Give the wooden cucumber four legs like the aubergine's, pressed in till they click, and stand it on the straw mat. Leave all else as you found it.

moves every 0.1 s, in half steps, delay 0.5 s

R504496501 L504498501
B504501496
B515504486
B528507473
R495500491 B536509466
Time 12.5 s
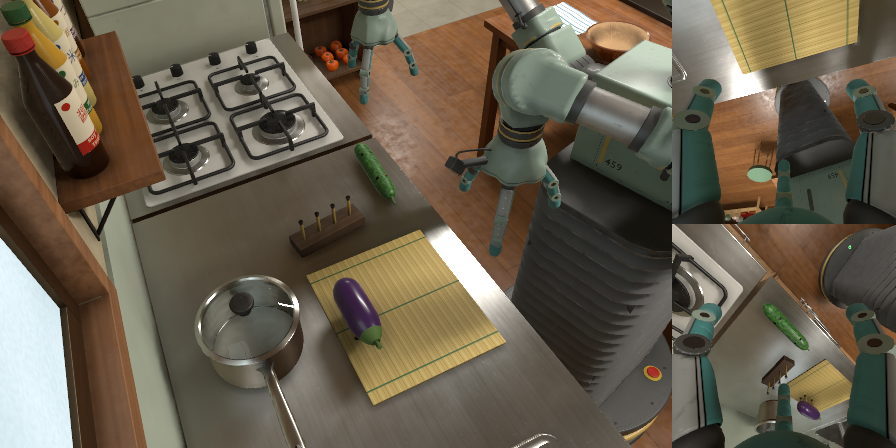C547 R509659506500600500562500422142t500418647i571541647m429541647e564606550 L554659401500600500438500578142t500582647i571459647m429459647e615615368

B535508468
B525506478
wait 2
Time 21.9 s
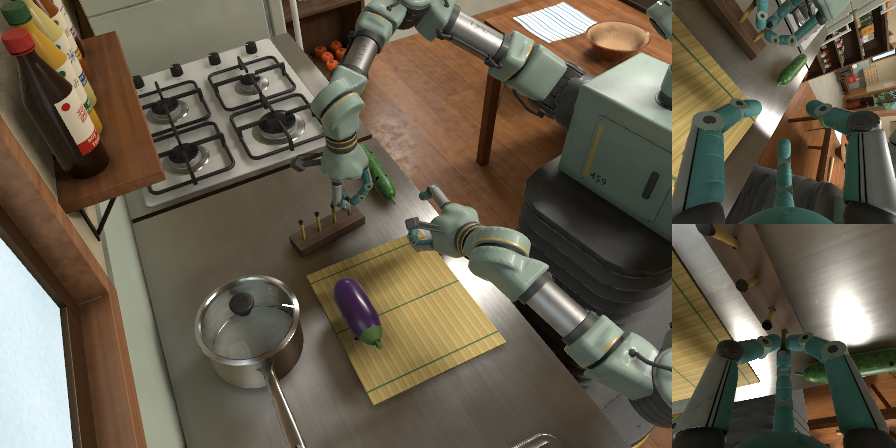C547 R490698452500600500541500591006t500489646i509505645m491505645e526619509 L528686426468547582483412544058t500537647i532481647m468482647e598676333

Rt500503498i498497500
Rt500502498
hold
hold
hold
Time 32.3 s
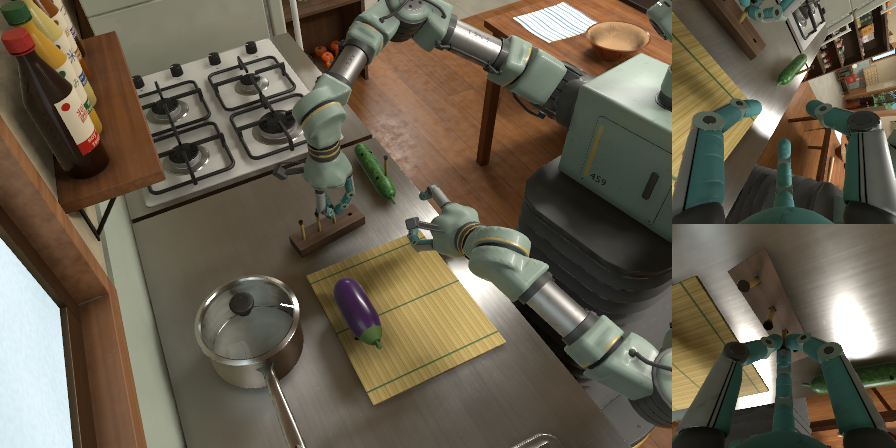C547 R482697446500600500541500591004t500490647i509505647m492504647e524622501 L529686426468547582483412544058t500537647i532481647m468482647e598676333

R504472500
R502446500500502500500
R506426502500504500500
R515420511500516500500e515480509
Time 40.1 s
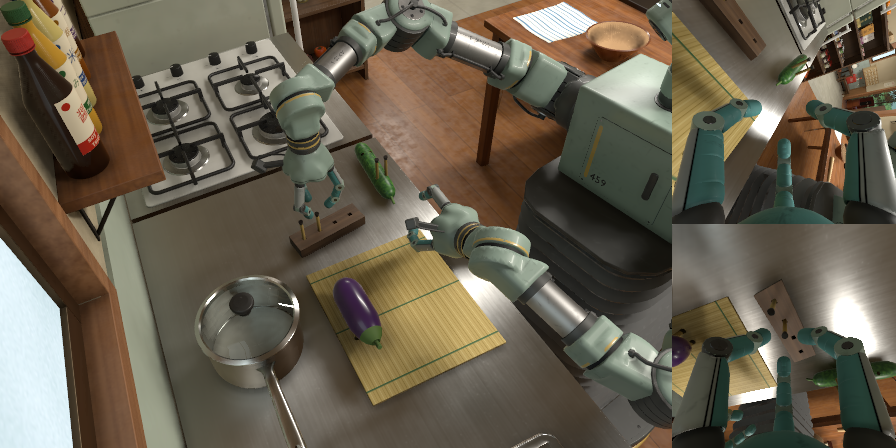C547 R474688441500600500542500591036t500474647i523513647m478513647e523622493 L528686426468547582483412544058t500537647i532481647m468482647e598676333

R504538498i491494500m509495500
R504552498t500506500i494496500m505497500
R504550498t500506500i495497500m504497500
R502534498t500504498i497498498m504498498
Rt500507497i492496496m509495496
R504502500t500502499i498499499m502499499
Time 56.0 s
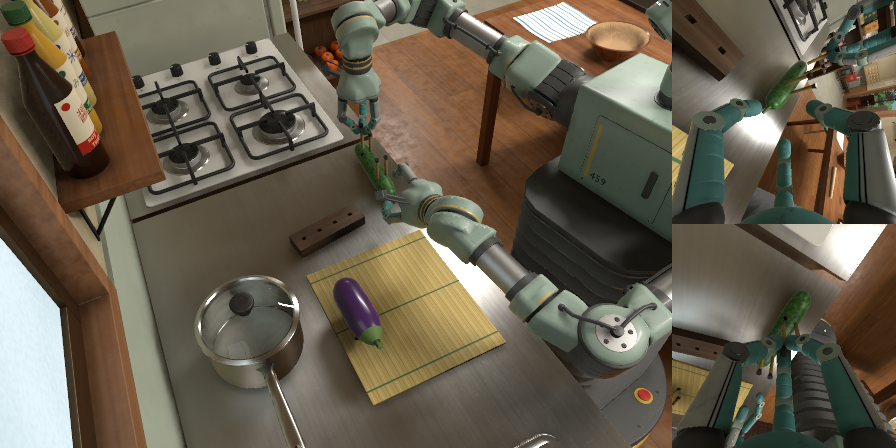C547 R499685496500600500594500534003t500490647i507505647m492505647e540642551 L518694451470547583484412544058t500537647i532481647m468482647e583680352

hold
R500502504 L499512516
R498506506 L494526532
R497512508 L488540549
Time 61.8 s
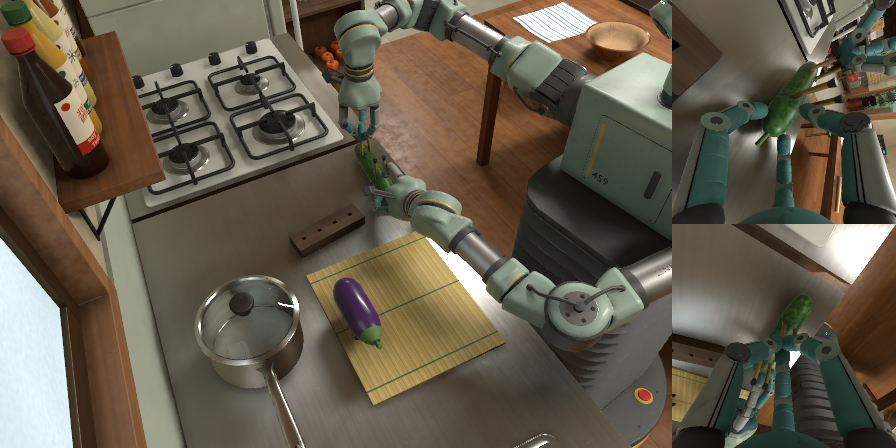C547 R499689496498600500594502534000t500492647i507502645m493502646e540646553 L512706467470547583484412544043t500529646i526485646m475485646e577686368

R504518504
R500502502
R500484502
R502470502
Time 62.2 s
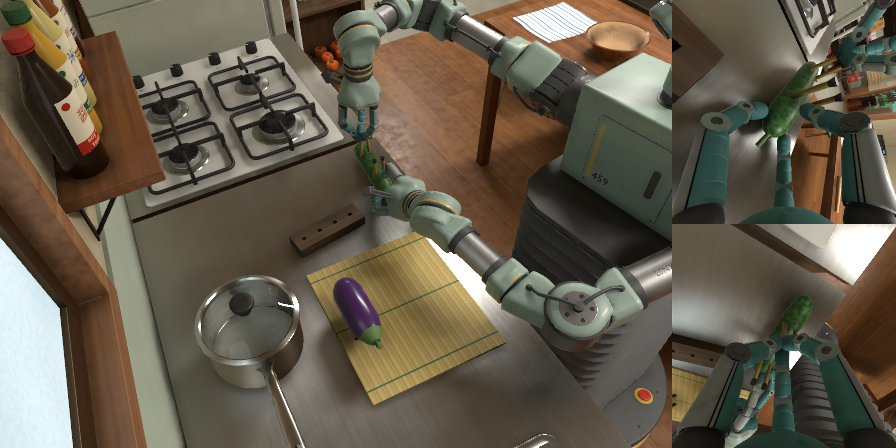C547 R499689496498600500594502534000t500491647i506501645m493501646e540646552 L512706467470547583484412544043t500529646i526485647m475485646e577686368

R523470508
R543478511e513514517 Li501500500
R545498511
R529516508
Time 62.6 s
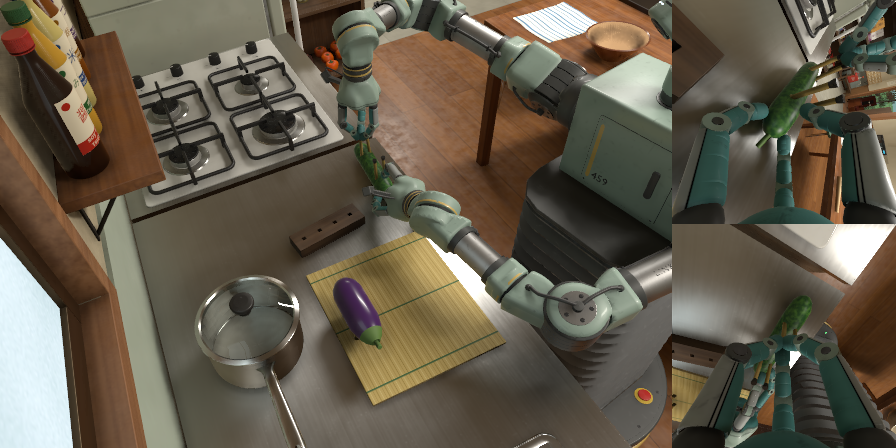C547 R498689496499600500594501534000t500492647i506503646m493503647e539645552 L512706468470547583484412544042t500529646i525485647m475485646e577686368

R510530503
R500538500
R498536498
R498536498
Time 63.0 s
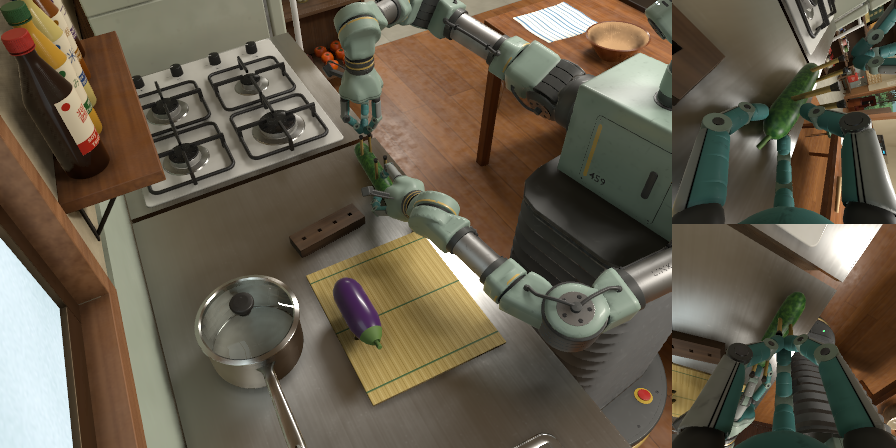C547 R503686498499600500594501534000t500493647i506503647m494503647e541646554 L512706468470547583484412544042t500529646i525485647m475485646e578686367

hold
hold
hold
R500534504
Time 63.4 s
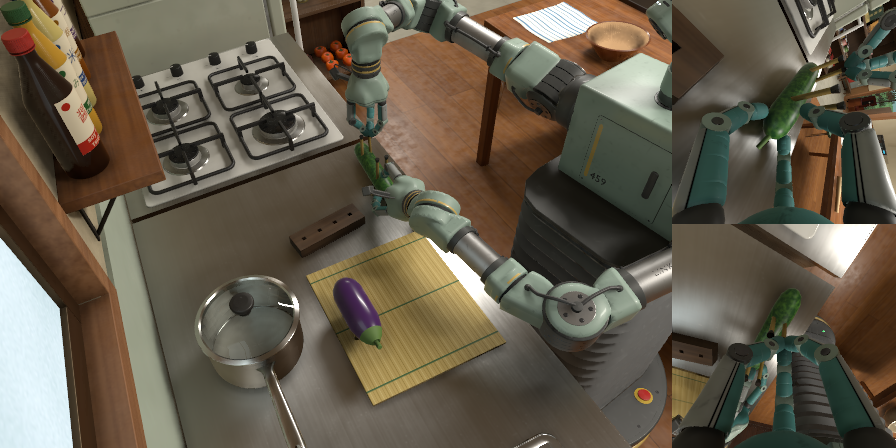C547 R504689498499600500594501534000t500494646i506504646m494504647e542648555 L512706467470547583484412544042t500529646i525485647m475485646e578686367

hold
hold
R504518504
R506502506
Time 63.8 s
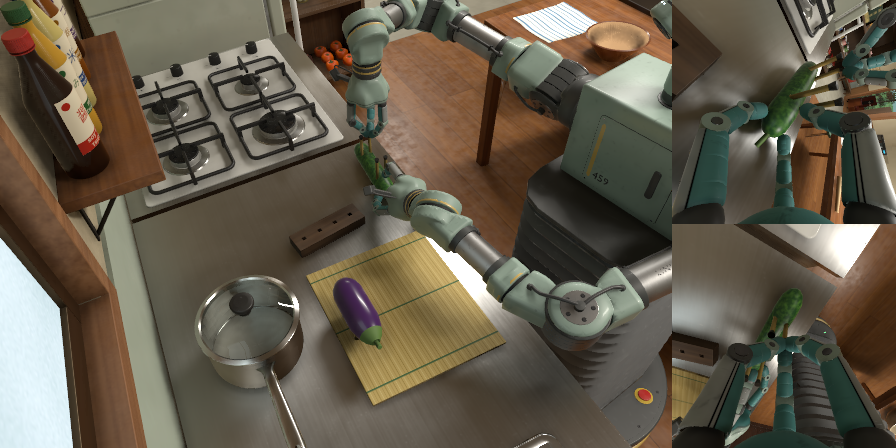C547 R503689498498600500594502534000t500495645i506505646m494505647e541648555 L512706468470547583484412544043t500529646i526485647m475485646e577686368

R508484507
R508470501
R516468477
R524474448t500506497
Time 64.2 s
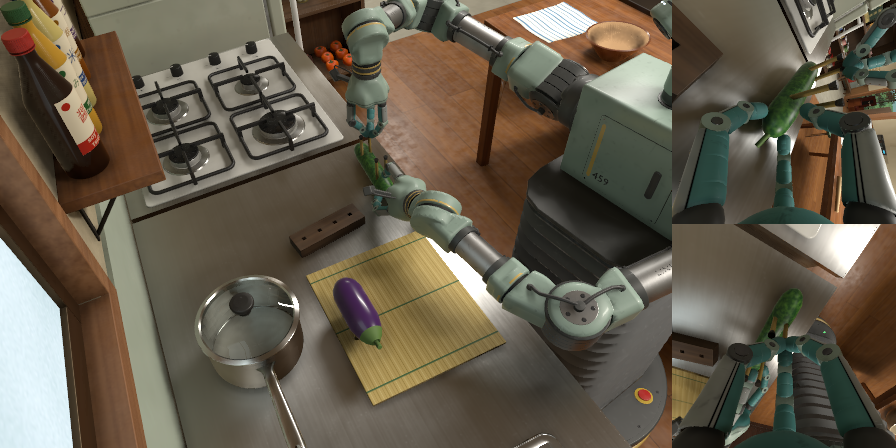C547 R503689498498600500594502534000t500495645i506505646m494505647e541648555 L512706468470547583484412544043t500529646i526485647m475485646e577686368

R532488420e469468458
R533496404
R531500404
R527502414498500500500
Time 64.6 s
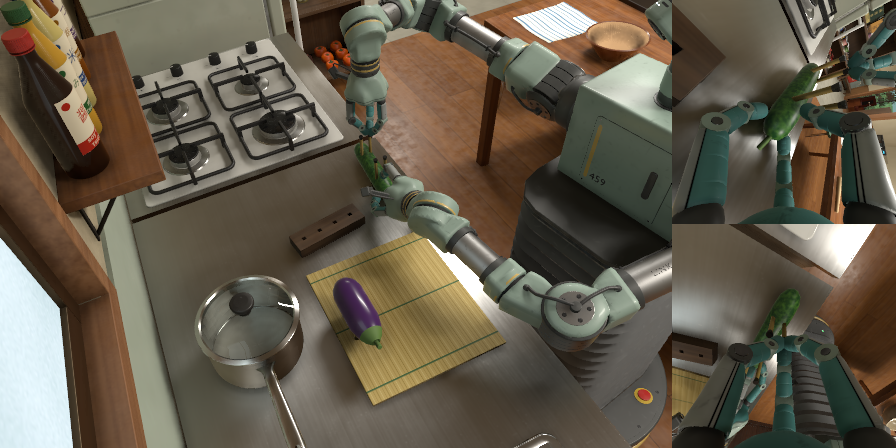C547 R504687498500600500594500534000t500493647i506504647m494504647e542646554 L511707468470547583484412544043t500529646i526485647m475485646e577686367

R520510443
R512520471t500504498i495497497m505497497
R505530490
R498536498
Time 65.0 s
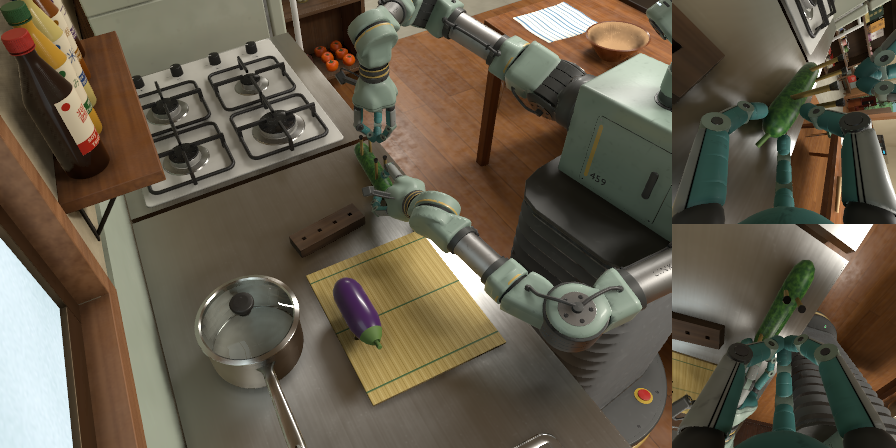C547 R509685484500600501594500534000t500493647i506504647m494504647e537640547 L512706467470547583484412544043t500529646i526485647m475485646e578686367

R496532498
R498532500t500506497i493496497m509496496
R496532500
Li498501499
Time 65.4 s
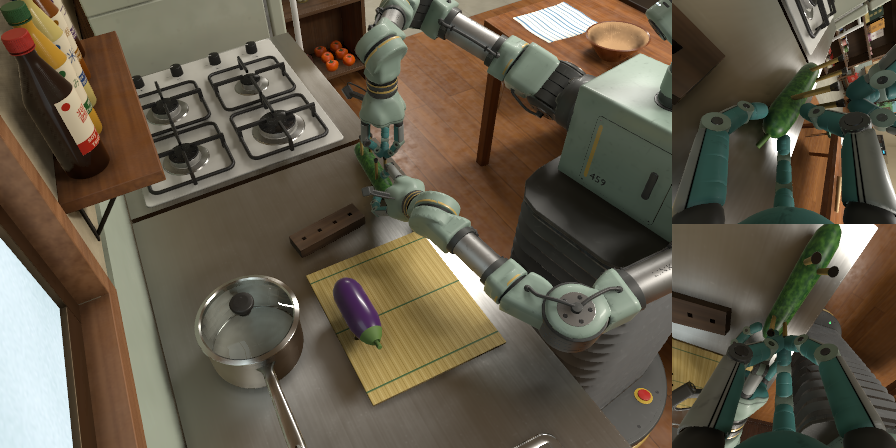C547 R511688477500600500594500534000t500493647i506504647m493504647e534638543 L512706468470547583484412544043t500529646i526485647m475485646e577686367

Li497501499
hold
Li497501500
Rt500506497
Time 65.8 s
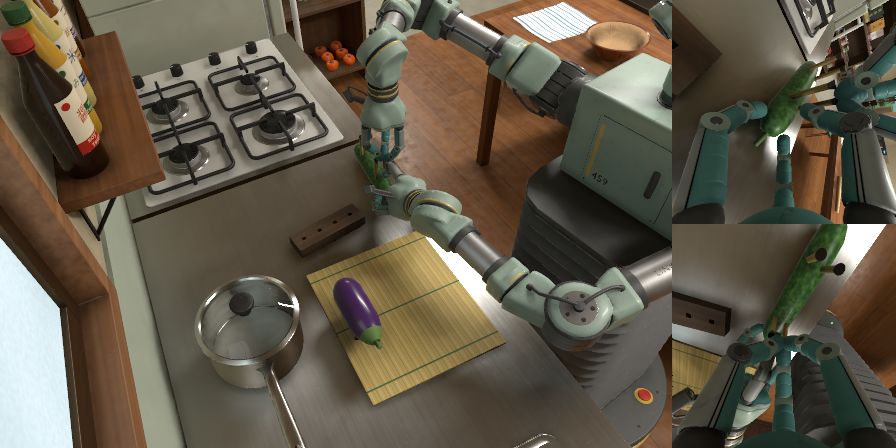C547 R511689476499600499594501534000t500493647i506503645m493503646e533639542 L513706468470547583484412544044t500529646i527485647m475485646e577686368

R500524504 Li496501500
R502510504
R504494504
R504476504e502496500 Li497500499
R496470500
R481474492i492496496m508495495
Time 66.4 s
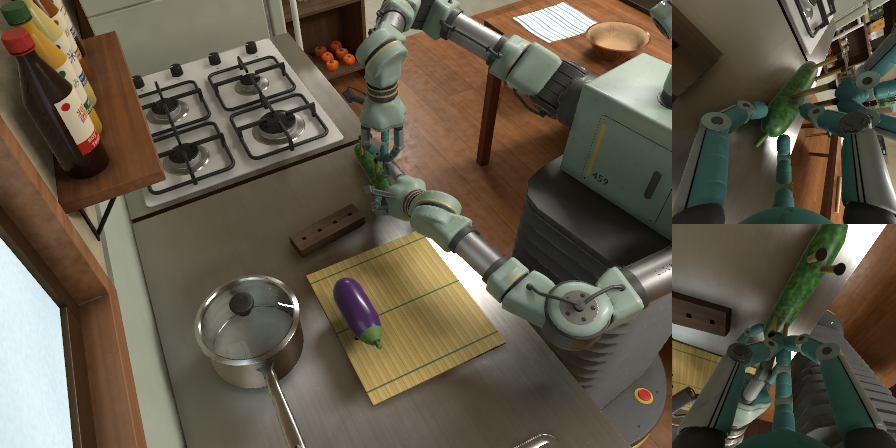C547 R511689476499600499594501534000t500493647i506503645m493503646e533638542 L512706468470547583484412544043t500529646i526486647m475485646e577686368

R475490488 Li501500500
R481510490 Li502500500
R492526495
R502536500
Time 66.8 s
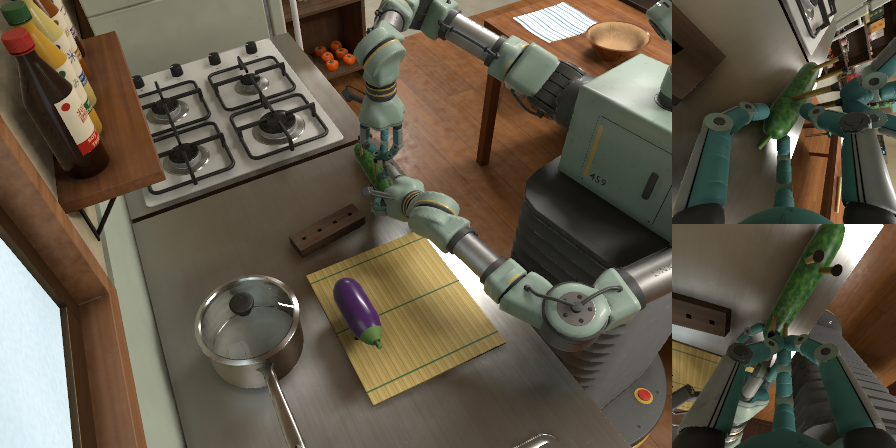C547 R510687477500600500594500534000t500493647i506503647m494504647e534638542 L512707468470547583484412544041t500529646i523486646m475485646e577686367

R506536502
R510532503t500505498i494496497m507496496
R508534505t500506497i493495495m508495495
Ri493495496
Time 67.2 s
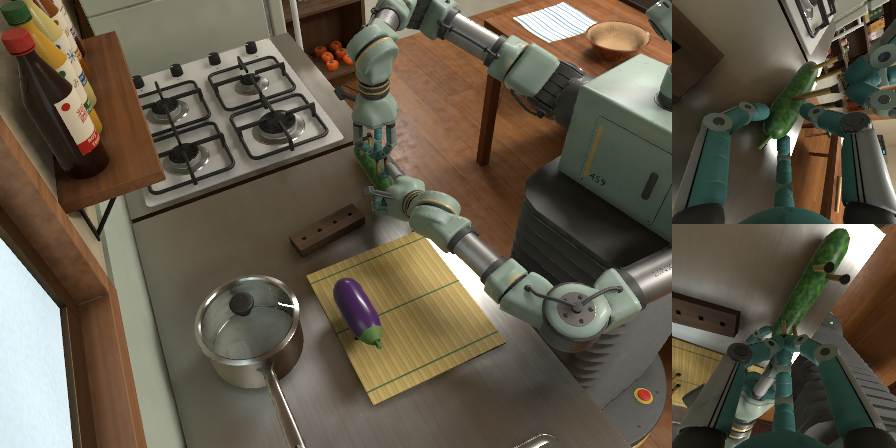C547 R506688475500600500594500534000t500493647i506503647m494503647e532637540 L512706467470547583484412544042t500529646i524486646m475485646e577686367

hold
hold
hold
hold
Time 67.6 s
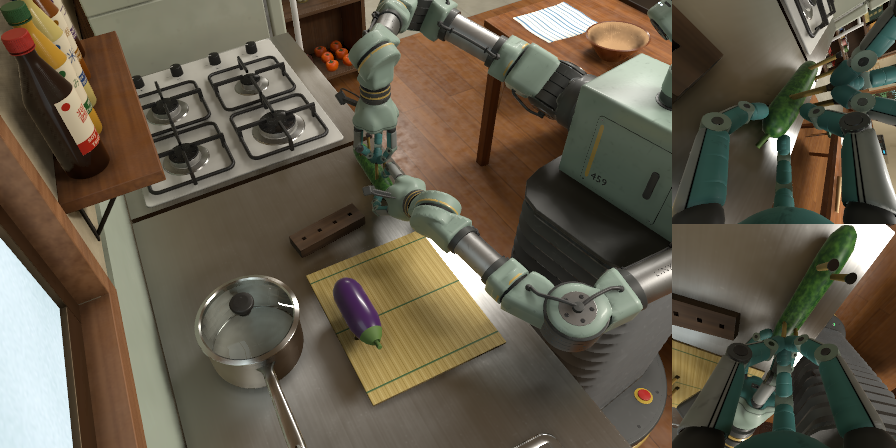C547 R507689475498600499594502534000t500494646i506504646m494504647e533638541 L513706468470547583484412544042t500529646i525486646m475485646e577686367

R504516504
R500500504
R500482502
R502468502
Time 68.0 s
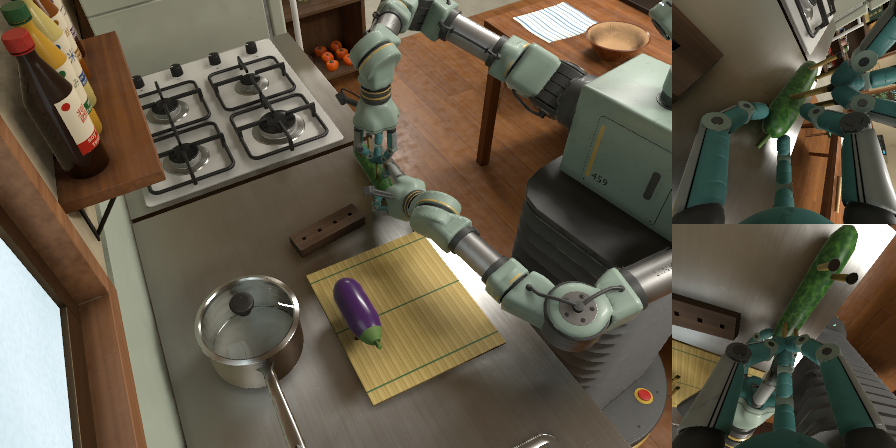C547 R507689475498600499594503534000t500494645i506504646m494504647e533638541 L512706468470547583484412544042t500529646i525486646m475485646e577686368

R504468500e498490494
R506474498t500506497i493496496m508496496
hold
hold
hold
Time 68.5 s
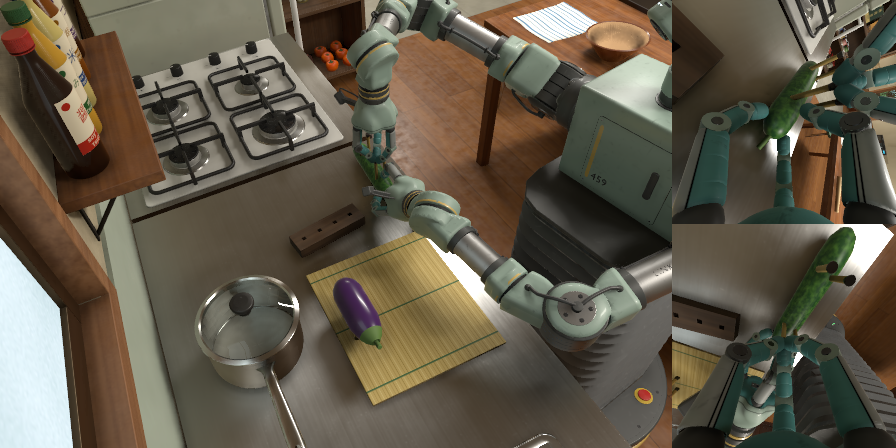C547 R506689475500600500594500534000t500493646i506503646m494503647e533637540 L512707468470547583484412544042t500529646i525486646m475485646e577686367

hold
hold
R504496522t500502499i496498498m505498497
R507496545500498500500t500486501i511506501m490506500
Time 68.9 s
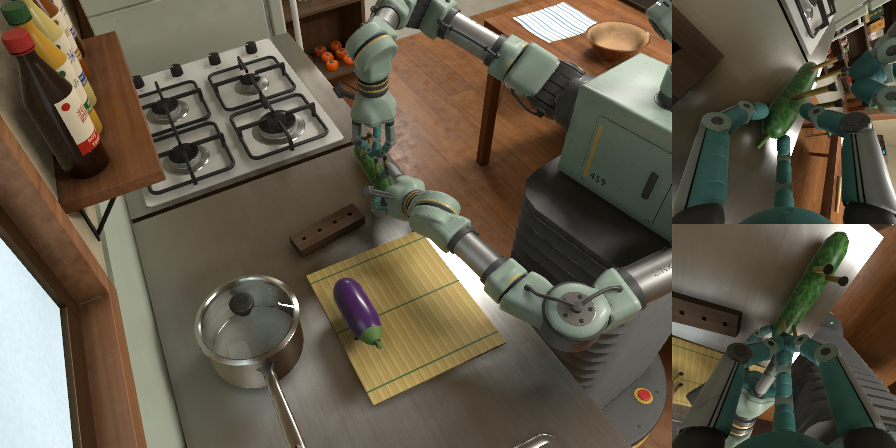C547 R506685475500600500594501534000t500493646i506503646m494503647e533636540 L512706468470547583484412544042t500529646i525486646m475485646e578686367

R507496565t500471501i527516501m473516501
R507498569t500468500i532519500m468518500
R504498548500498500500t500474499
R504498526
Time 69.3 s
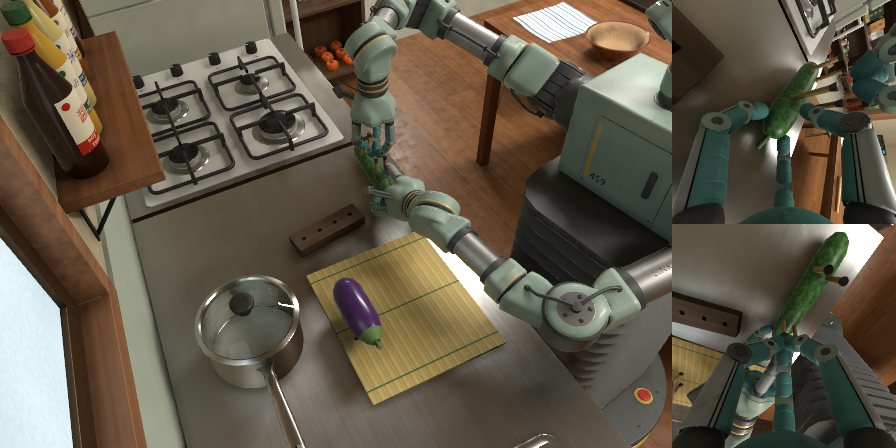C547 R506685476500600500594500534000t500493647i506503646m494504647e533636540 L512706468470547583484412544042t500529646i525486646m475485646e578686367

hold
R502496500i502501500
hold
hold
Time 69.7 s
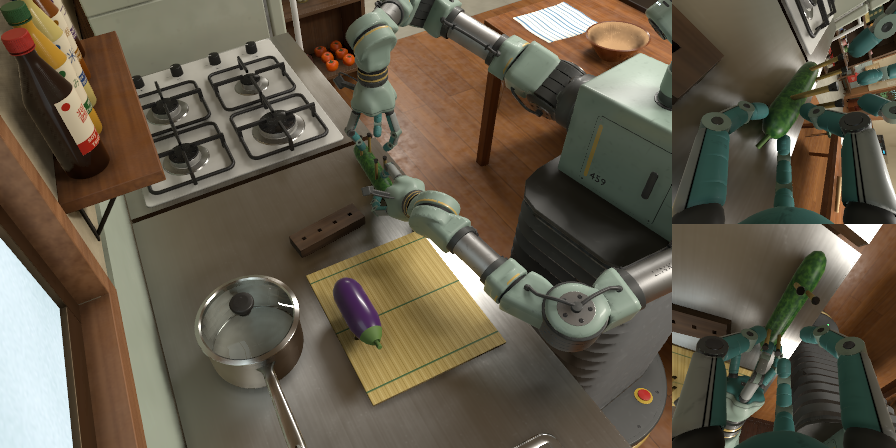C547 R507685486500600499594500535062t500461647i534520647m466519647e538640548 L512706468470547583484412544042t500529646i525486646m475485646e578686367

hold
R504522500t500504500i496498500m504498500
R506550502t500512500i490494500m511494500
R506580502500502500500t500512500i490494500
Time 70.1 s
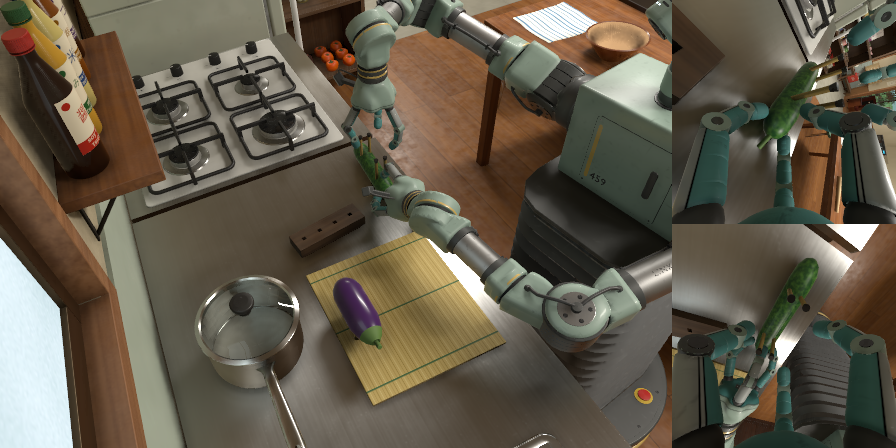C547 R507685487500600500594500535074t500455647i539523647m461522647e538641549 L512706467470547583484412544042t500529646i525486646m475485646e578686367

R504594502t500504500i497498500m503498500
R504590500t500504499i494496499m506497499e493546508
R504578500t500503500i497498500m503498500
R504554498t500503499i496498499m504498499
R502536500t500506499i493496498m507496498
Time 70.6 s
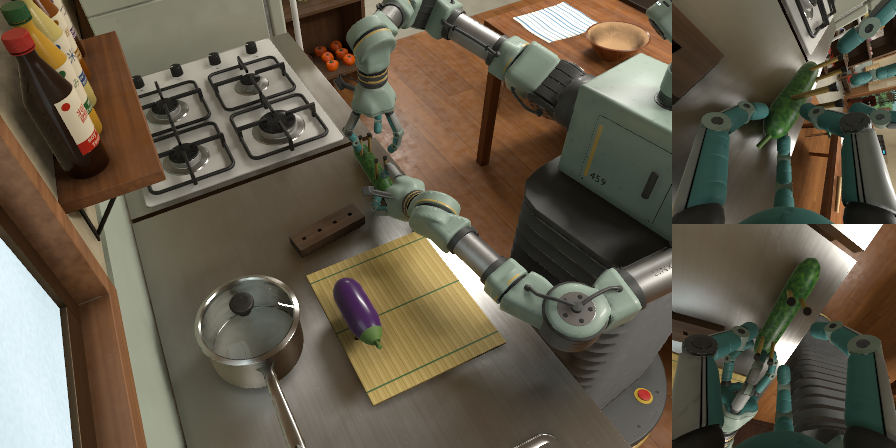C547 R507691487500600500594500535057t500464647i532519647m468518647e538644550 L512706468470547583484412544042t500529646i525486646m475485646e578686367

R504518498t500501500i499499500m501499500
Rt500505499i495496499m504496499
Rt500507499i495494499m505495499
Rt500509498i494494498m506494498
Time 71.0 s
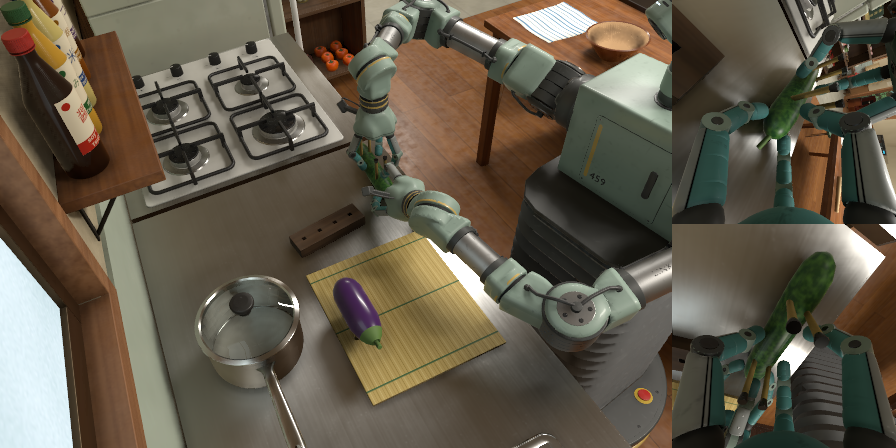C547 R507705488500600500594500534048t500468646i528516646m472516646e537650551 L512706468470547583484412544042t500529646i525486646m475485646e578686367

hold
Ri496494498m504494498
hold
hold
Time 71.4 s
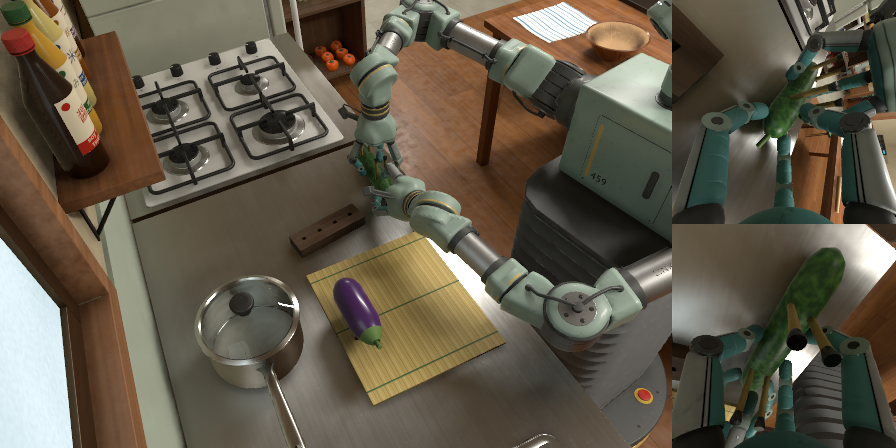C547 R507708487500600499594501534047t500465647i525517646m475517646e537651551 L512706468470547583484412544042t500529646i525486646m475485646e578686367

hold
L512484477t500509500i507495500m492496500
R504494500i498493499m503493499 L522470452t500516500i514492500m486492500
R504472500 L532450418
R504442494500500498500 L538438401502500502500
R508406479496504494500 L540428391502500506500
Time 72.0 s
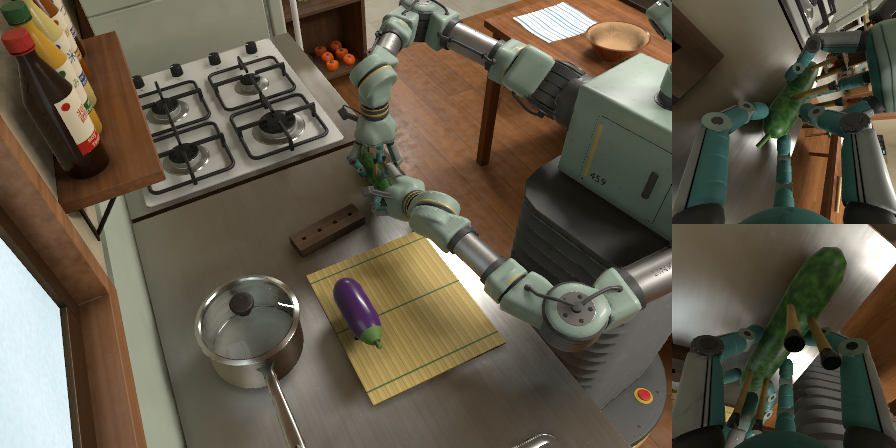C547 R507708487500600499594501534045t500465647i523517645m477517645e537651551 L512706468470547583484412544042t500529646i525486646m475485646e578686367

R511384459491506487500i495495498m504495498 L543422387503500510500i501499500
R517382435484512477500e478442452 L543416387503500514500
R522392415480514470500 L541416389505498516500
R526406400477516464500 L538414393506498521500
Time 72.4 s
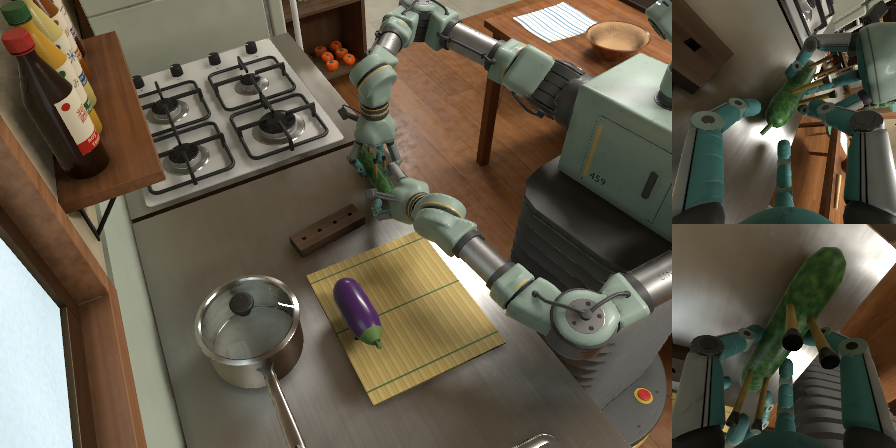C547 R507706487500600500594500534045t500465647i524516646m477516646e537650551 L515702460470547583484412544070t500543647i537479647m463479647e581683357

R526414394475518462500 L536414392506498521500
R526418392473518462500 L536414392506498521500
R528418392473520462500e467480435 L538414393506498521500
R528418392473520462500 L538414393506498521500
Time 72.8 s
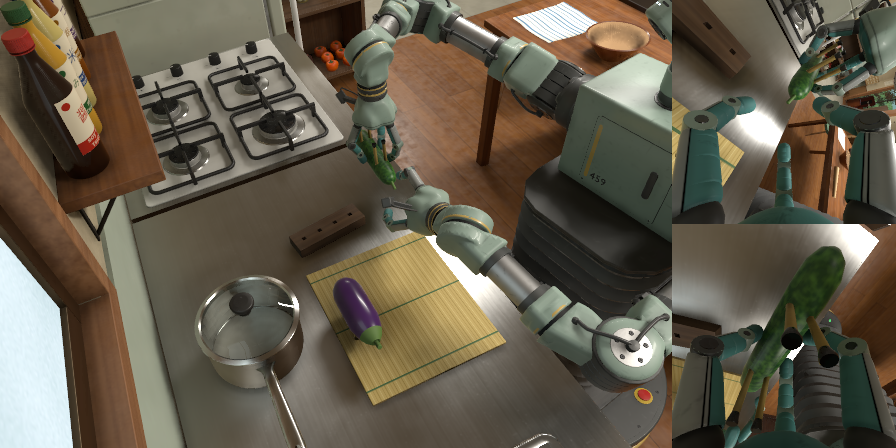C547 R509689480508600494595494531045t500465647i523516646m478517646e535641545 L521689441467544583489410543074t500545646i539478646m461477646e591679341

R528418392473520462500i498494498m502494498 L538414393506498521500
R528420392473518462500e477478438 L538414391506498521500
R528420392473518462500e481476438 L538414391506498521500
R530420390475518462500e486472441 L536414390506496521500
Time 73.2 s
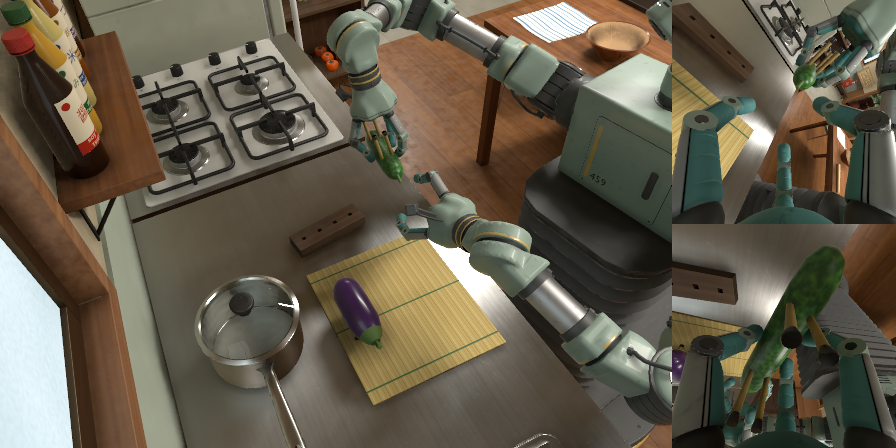C547 R513675463527594479595478523044t500465647i523516645m478517646e530634535 L526676424461537584499408540074t500545646i539478646m461477646e602676329

R530420392475520460500e486478443 L536414392506496523500
R530420392473520460500e484488445 L536414392506496523500
R528420392473520460500 L536414392506498523500
R528420392473520462500e488490447 L538414393506498521500
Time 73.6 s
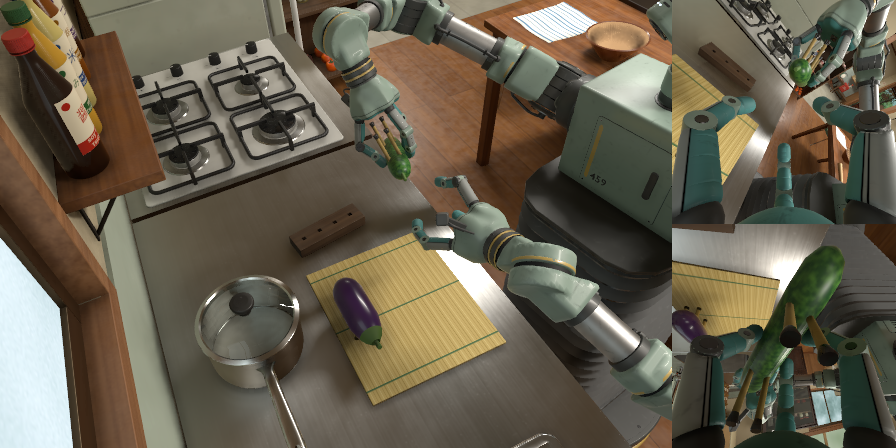C547 R518662445543582462590461518044t500465647i523516645m478516645e526631525 L532662406456529585509407536074t500545646i539478646m461477646e613675321

R530420392473520462500i498495499m501493499e488490447 L536414392506498521500
R530420392473520462500 L538414393504498520500
R532422392473520462500 L536414392504496520500
R530422392473520462500 L536412394506496521500
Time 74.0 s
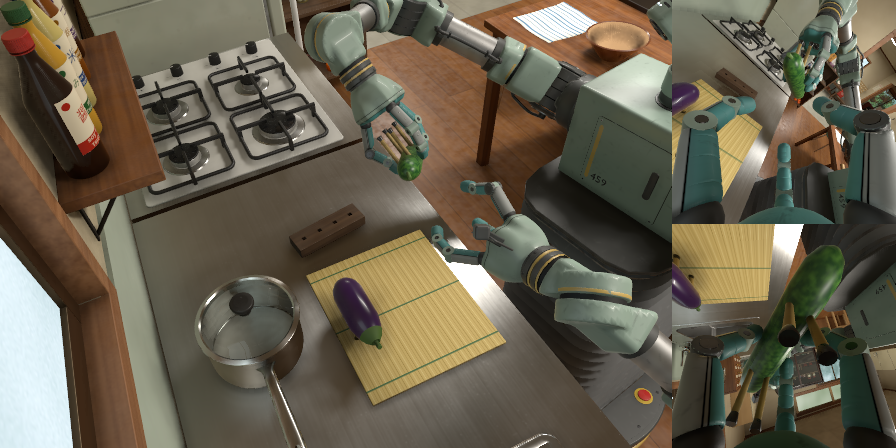C547 R522649426554564446581444515044t500465647i523516645m478516645e524628517 L537648388451520585519408534074t500545646i539478646m461477646e622673316

R530422392473520460500 L529414406506496521500
R530422392473518460500 L501426454507498519500
R530424396473518462500 L471442512503498514500
R527432408477516466500 L447466560501500508500
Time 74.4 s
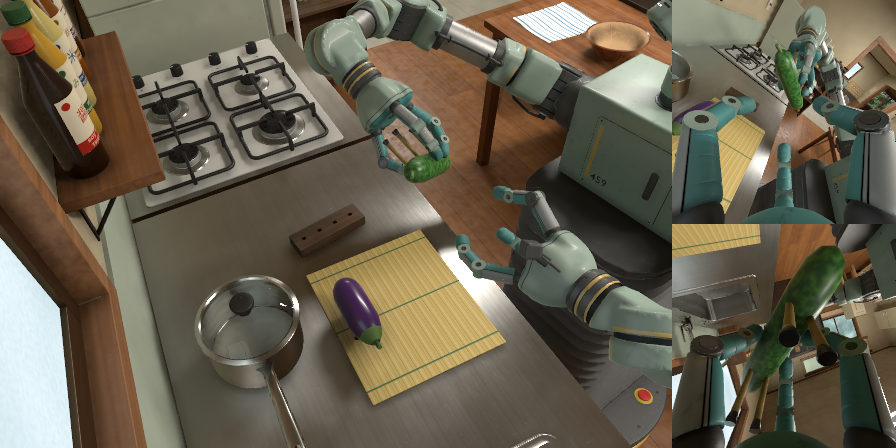C547 R527636408559543432569430516044t500465647i523516645m478516645e522627509 L543634370448512585530410531074t500545646i539478646m461477646e629670313

R522442425480516472500i497495499m504495499 L442482582
R515462455487510481500 L450494580
L461496569
R506492494 L476496546
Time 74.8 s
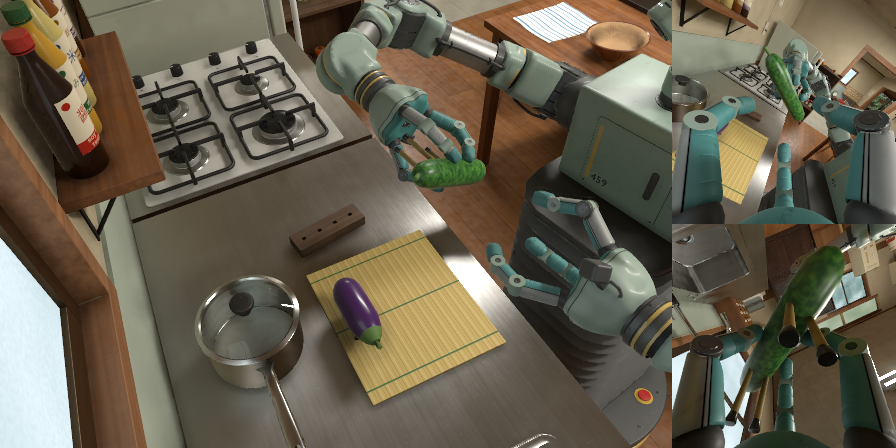C547 R531623389559519421555419521044t500465647i523516645m478516645e521627500 L546621357445503584539412529074t500545646i539478646m461477646e629666313

hold
hold
hold
hold
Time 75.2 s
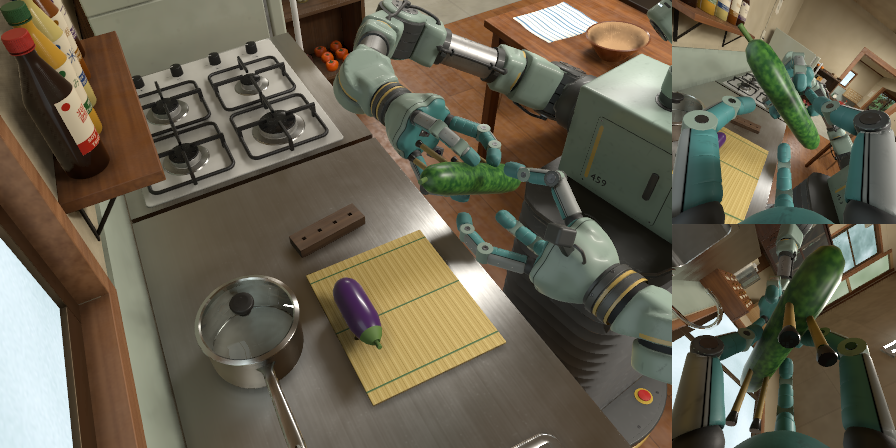C547 R534614377554502416544414525044t500465647i523516645m478516646e520627494 L536618368446502584541413528074t500545646i539478646m461477646e620664317

Lt500492500i493504500m507504500
Lt500488500i490506500m510506500
Rm502494498 Lt500488500i490506500m510506500
Lt500498500i498501500m502501500
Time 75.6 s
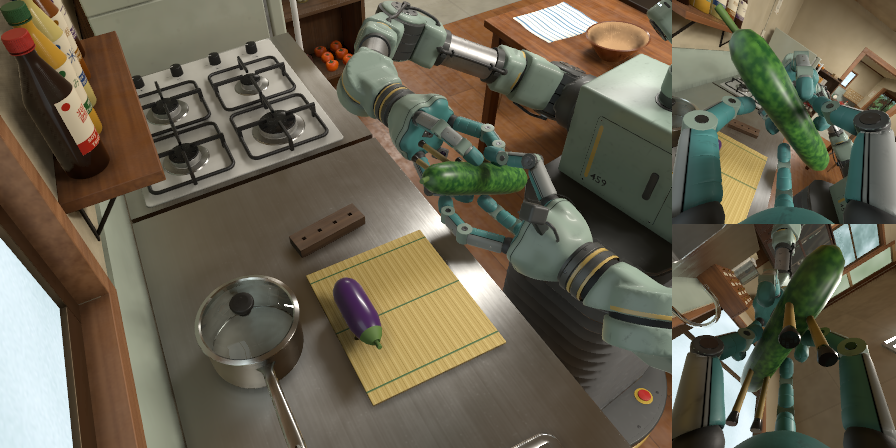C547 R534614377554501416543414526044t500465647i523516645m478516646e520628494 L534618372445502584541413528074t500545646i539478646m461477646e618664318

Lt500496499i495503499m505503499
Lt500494498i494504498m506504498
L502498502
Lt500491498i493505498m507505498
Li495505499m505505499
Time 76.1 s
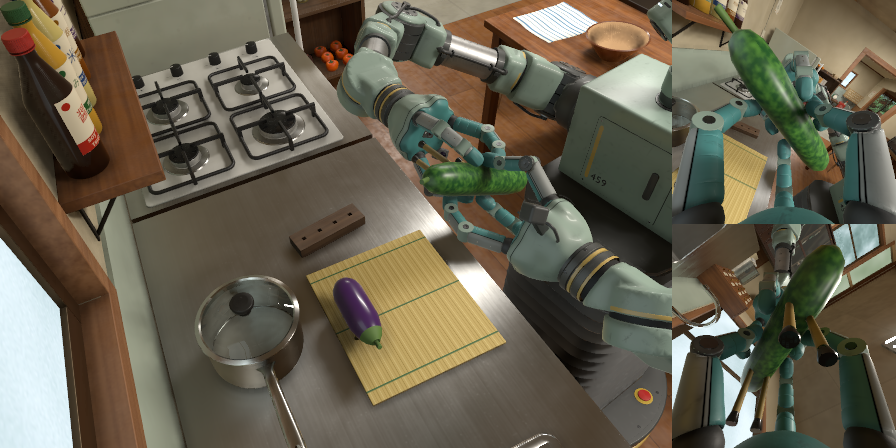C547 R534614377554502416543414526044t500465647i523516645m478516645e520628494 L534618372445502584541413528055t500536647i530482647m469482647e618664318

Li496505499m504505499
Lt500492498i498505499m502505499
hold
hold
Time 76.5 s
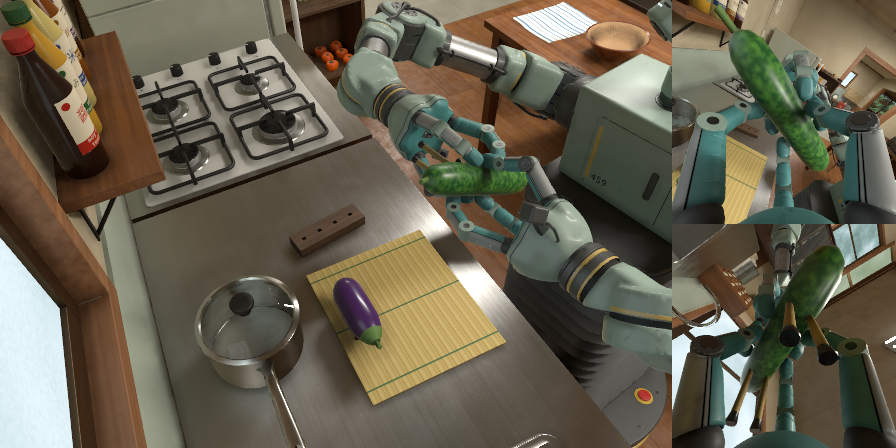C547 R534614377554502416543414526044t500465647i522516645m478516645e520628494 L534618372445502584541413528048t500535647i525484646m474483645e618664318

hold
Li499506499m501506499
L502498504
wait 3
Rt500507498i497496499m502495499
Rt500502500i499499500m500498500
Rt500499500i501500500m499500500 Li500506499m500506499
Rt500498500i502501500m498501500
Rt500497500i504502500m497502500
Rt500496500i505502500m496502500
Rt500490499i514506501m486506501
Ri515507501m484507501
hold
Rt500498500i507503500m492503500
Rm496501500
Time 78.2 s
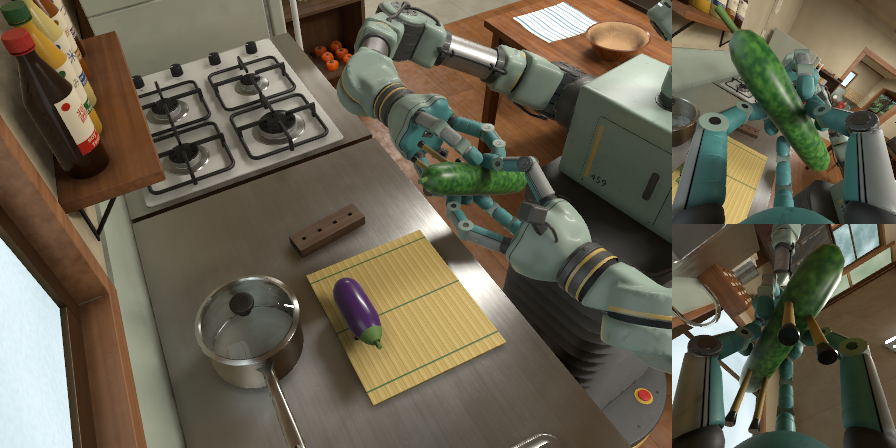C547 R535614377554502416543414526050t500461647i525517645m476517645e520628494 L534618373445502584541413528048t500535647i526484646m474484646e618664318

Ri502500500
R502498504 L506498498
R490496521 L518496479
R477496542 L531498458
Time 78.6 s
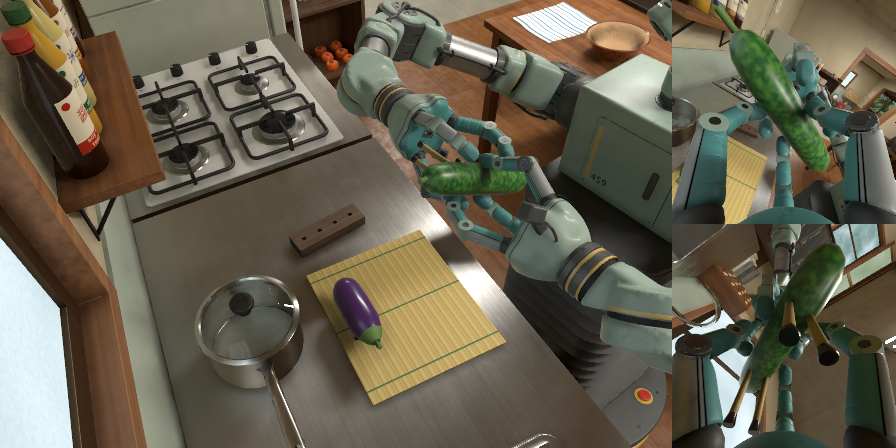C547 R534614377554502416543414526077t500452647i539524646m461524646e520628494 L534618373445502584541413528048t500535647i526484646m474484646e618664318

R458496571 L545504439500494494500
R447496590e505504561 L549514438501488486500
R438496606e509502567 L535526461500478476500
R435494611 L517534489500474468500
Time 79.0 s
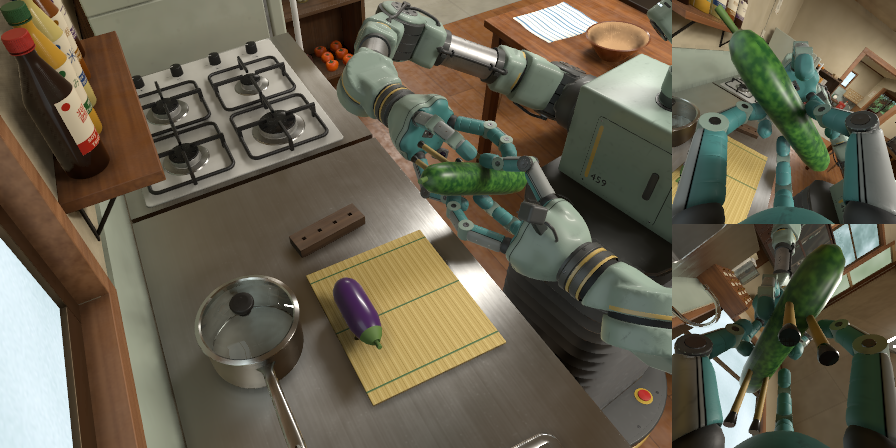C547 R534614377554502416543414526080t500452647i541524646m459524646e520628494 L534618372445502584541413528048t500535647i526484646m474484646e618664317

R431494615 L499540518499470464500
R429496615e510508551 L487542533499470462500
R429496615 L483542539497468462500
R431496613 L483542539499468462500e510452501
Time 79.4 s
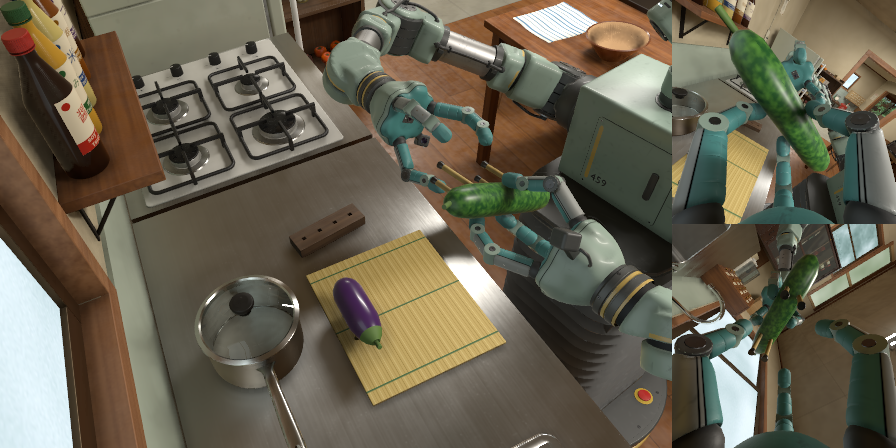C547 R526614390554502416543414526080t500452647i541524646m459524646e521628504 L541620362441505581534411530048t500535647i526484646m474484646e628665313

R433496611 L485540537499468462500e508448503
R438496608 L485542537499468462500
R445496592 L485542539499468462500
R456496575 L483542539499468464500
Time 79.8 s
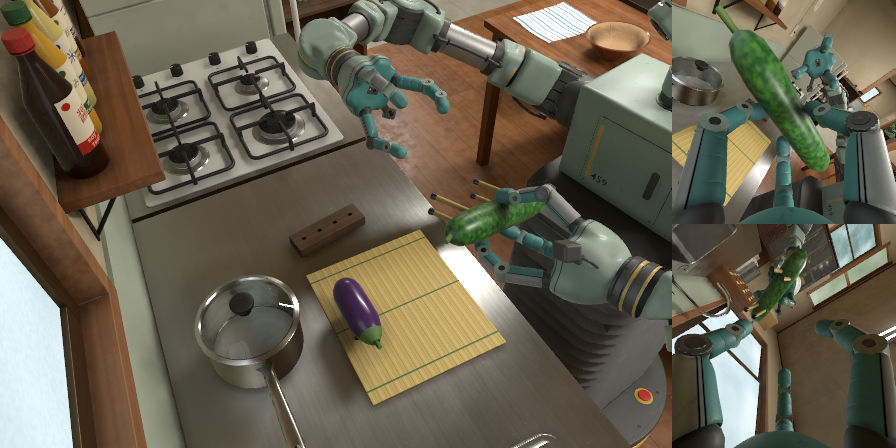C547 R514613408554501416543414526080t500452647i541524646m459524646e523629514 L539628366431519570509407535048t500535647i526484646m474484646e633661311

R474496546 L483542539499468464500
L483542537499468462500
L483540537499468462500
L485540537501468462500
